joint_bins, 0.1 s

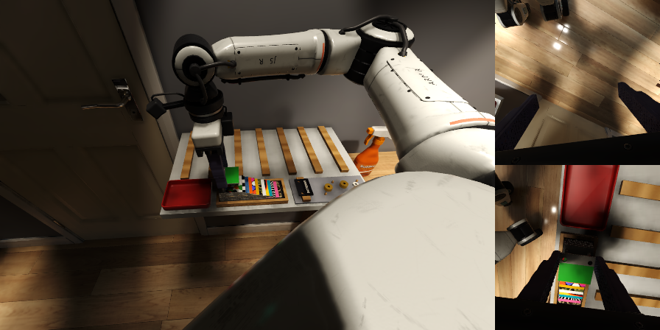R joints 100 47 -95 110 -82 94 9, 418 -214 94, -4 -6 -100, 80 -60 0, 55. L joints 136 49 -112 104 121 -98 51, 405 246 254, 0 0 -100, 0 100 0, 128. Torso joints 356. Base. Head -40 46. Camera 132 -52 457, 53 -45 -72, -65 -76 0

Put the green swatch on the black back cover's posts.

127 128 128 128 127 127 128 89 128 128 128 128 128 128 128 255 128 128 128 128 128 128
